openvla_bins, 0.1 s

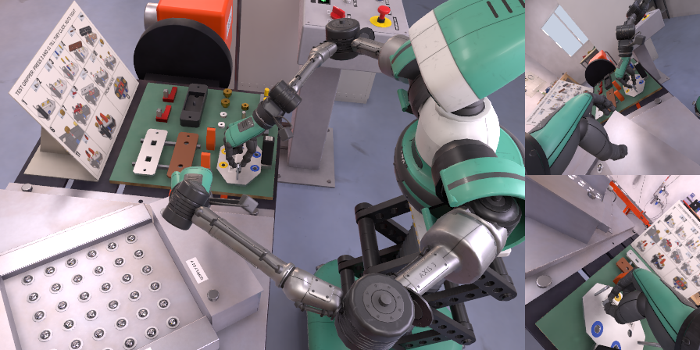R -61 -30 1253, -8 69 72, -98 9 -19, 0, tips 15 37 124, 16 58 125, 6 45 63, -10 43 56, -22 42 51. L -123 58 994, -8 51 85, 1 86 -51, 67, tips 15 -6 125, 24 -88 126, 6 -88 125, -10 -40 66, -21 -39 59. Base. Camera 951, 7 -68 -73

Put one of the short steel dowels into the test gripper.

128 128 128 125 124 131 1 128 128 128 128 128 128 128 128 128 128 128 128 128 128 128 128 128 128 128 128 128 180 128 128 128 128 128 128 128 128 128 128 128 128 128 128 128 128 128 128
